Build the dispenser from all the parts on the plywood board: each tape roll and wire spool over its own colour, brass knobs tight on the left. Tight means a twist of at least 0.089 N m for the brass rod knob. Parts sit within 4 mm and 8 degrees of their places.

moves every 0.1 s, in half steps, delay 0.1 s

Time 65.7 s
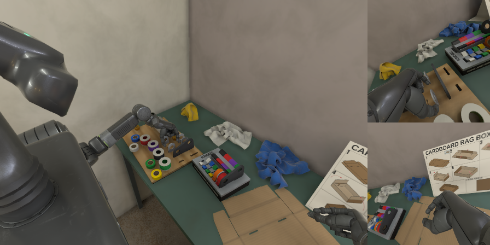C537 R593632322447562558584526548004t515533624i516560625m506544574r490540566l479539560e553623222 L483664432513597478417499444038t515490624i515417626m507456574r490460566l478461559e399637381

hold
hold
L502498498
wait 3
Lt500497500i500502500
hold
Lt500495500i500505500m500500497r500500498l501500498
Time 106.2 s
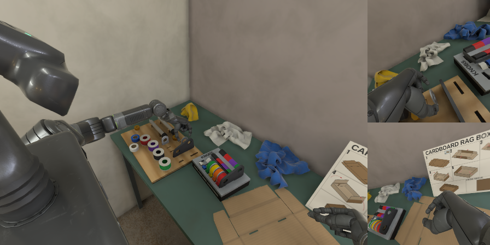C537 R593632322447562558584526548004t515533624i516560625m506544574r490540566l479539560e553623222 L500667444514597479418500443034t515487624i515420625m506457574r490460566l479461559e406619400

L498516500i500499500m500500501r500500501l500500501
L498506498502500500500t500501500l500500501
hold
hold
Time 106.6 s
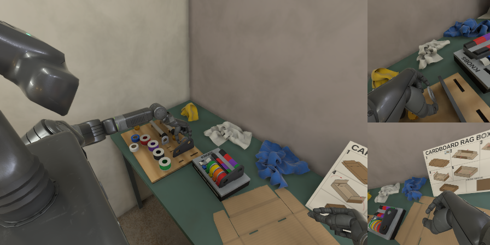C537 R593632322447562558584526548004t515533624i516560625m506544574r490540566l479539560e553623222 L500670444514597479418500443033t515487624i515420625m506457574r490460566l479461560e406620400

hold
Lt500495500i500505500
hold
Lt500495500i500505500
Lt500496500i500505500
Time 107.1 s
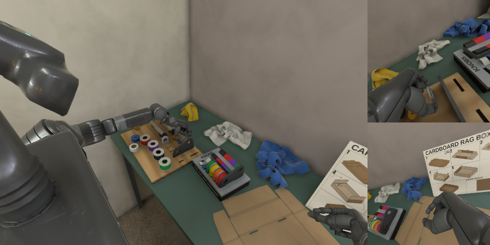C537 R593632322447562558584526548004t515533624i516560625m506544574r490540566l479539560e553623222 L500670444514597480418500443027t515483625i515425625m506457574r490460566l479461560e406620400

Lt500496500i500505500
Lt500499500i499500500
Lt500496499i500504499m500500499r500500499l500500499
Li501505499m500500497r500500497l500500498
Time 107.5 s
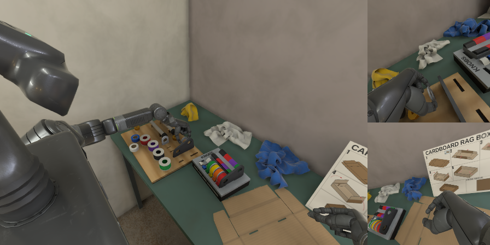C537 R593632322447562558584526548004t515533624i516560625m506544574r490540566l479539560e553623222 L500670444514597479418500443025t515481625i515426625m506457574r490460566l479461559e406620400

L500484500t500494499i501506499l501500497
L500460500m500500497r500500497
L510428504500502498500m500500497r500500497l501499498
L526400512m500500497l500499498
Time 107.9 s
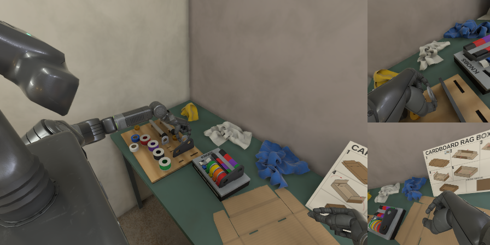C537 R593632322447562558584526548004t515533624i516560625m506544574r490540566l479539560e553623222 L500664444514597479418500443024t515480624i515427625m506456570r490460562l479461556e406618401

L548384508m500500497r500499498
L566380494500502500500
L578402460500504500500
L584432424500506500500
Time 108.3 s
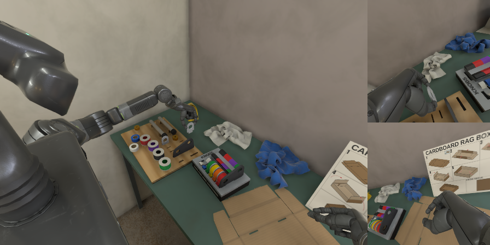C537 R593632322447562558584526548004t515533624i516560625m506544574r490540566l479539560e553623222 L512642443514597479417500445024t515480624i515427625m506456567r491459560l479460555e416612406

L584462394500506500500
L580484378500506500500e552514492
L570504374
L556524370498504500500
